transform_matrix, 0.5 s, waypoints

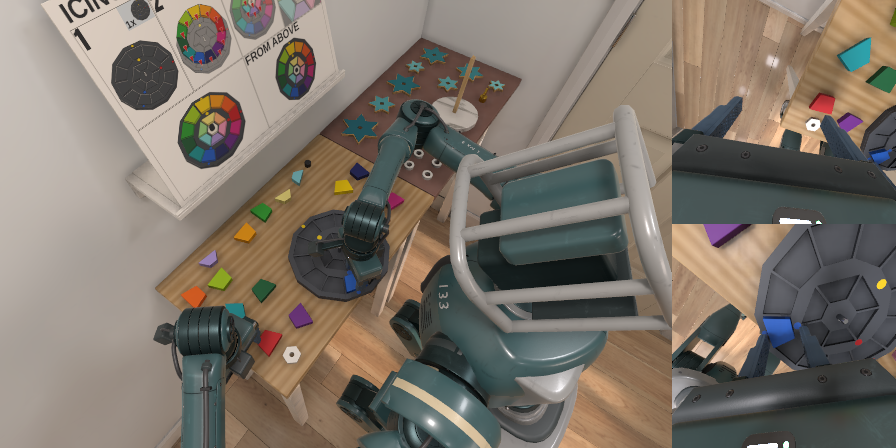R 296 27 46, 0 0 -100, 85 -53 0, 43. L 350 322 97, 0 0 -100, 17 -99 0, 110. Base. Camera 124 359 819, 31 -45 -84, -80 -59 2
right matrix: 0.533 0.846 0.003 0.296 0.846 -0.533 0.003 0.027 0.004 0.001 -1.000 0.046; gripper: 0.043
left matrix: 0.986 0.169 0.002 0.350 0.169 -0.986 -0.001 0.322 0.002 0.001 -1.000 0.097; gripper: 0.110
base: 0.000 0.000 0.000

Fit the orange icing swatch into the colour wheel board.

right matrix: 0.702 0.712 0.003 0.314 0.712 -0.702 0.005 -0.078 0.006 -0.001 -1.000 0.073
left matrix: 0.986 0.168 0.002 0.352 0.168 -0.986 0.000 0.321 0.002 0.000 -1.000 0.096
